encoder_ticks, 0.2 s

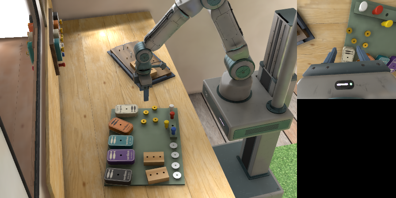R joints 8 20 3 118 -2 42 -5, 498 -39 108, 0 -1 -100, -4 100 -1, 64. Torso joints 489. Base. Camera 767 1180 1174, -17 -73 -66, -97 24 -1
2138,2270,2087,3386,2020,2531,1992,64,489,0,0,2048

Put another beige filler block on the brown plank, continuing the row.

2059,2277,2093,3375,2025,2533,2113,64,489,0,0,2048
